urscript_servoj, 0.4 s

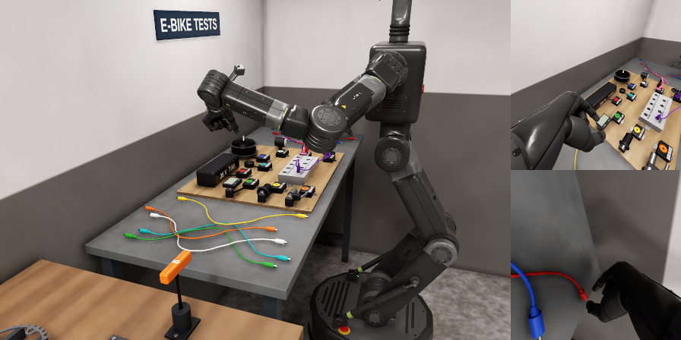R joints 44 78 -83 95 46 -97 98, 209 -590 859, -61 -9 -78, 14 -99 1, 10, tips 15 29 124, 15 64 126, 6 43 74, -10 41 66, -22 39 59. L joints 41 62 -15 76 107 -92 -14, 438 399 1113, -29 -49 -82, -87 50 1, 10, tips 15 -29 125, 15 -64 126, 6 -44 74, -10 -40 66, -21 -39 60. Torso joints 387. Base. Camera -69 1474 1421, 35 -87 -35, -93 -36 -2
servoj([0.7605, 1.3621, -1.4437, 1.6610, 0.8104, -1.6925, 1.7130]) # right
rq_move(228) # right
set_thumb([0.015, 0.029, 0.124]) # right
set_index([0.015, 0.064, 0.126]) # right
set_middle([0.006, 0.043, 0.074]) # right
set_ring([-0.010, 0.041, 0.066]) # right
set_little([-0.022, 0.039, 0.059]) # right
servoj([0.7198, 1.0882, -0.2606, 1.3310, 1.8681, -1.6091, -0.2376]) # left
rq_move(228) # left
set_thumb([0.015, -0.029, 0.125]) # left
set_index([0.015, -0.064, 0.126]) # left
set_middle([0.006, -0.044, 0.074]) # left
set_ring([-0.010, -0.040, 0.066]) # left
set_little([-0.021, -0.039, 0.060]) # left
set_torso([0.387])
set_base([0.000, 0.000, 0.0000])

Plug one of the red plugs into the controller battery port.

servoj([0.8050, 1.2162, -1.5319, 1.4684, 0.8298, -1.7633, 1.6437]) # right
set_little([-0.021, 0.039, 0.059]) # right
servoj([0.7180, 1.0881, -0.2604, 1.3309, 1.8682, -1.6082, -0.2387]) # left
set_little([-0.021, -0.039, 0.059]) # left
set_base([0.000, 0.000, -0.0001])
